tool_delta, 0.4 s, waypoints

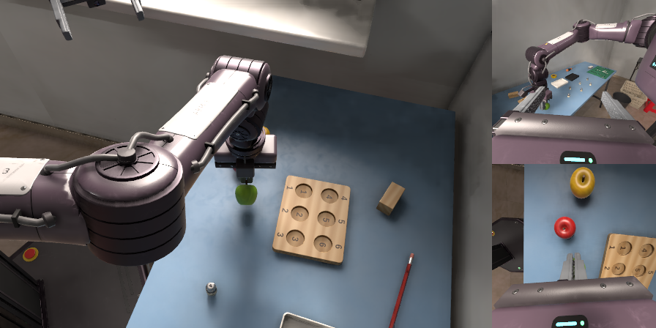R -4 725 468, 1 100 8, 100 -1 -3, 2. L -239 447 594, 38 20 -90, -92 2 -38, 110. Camera 786, -1 82 57, 100 1 0

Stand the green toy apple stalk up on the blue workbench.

R491500490501533500498 L500500500500500500500
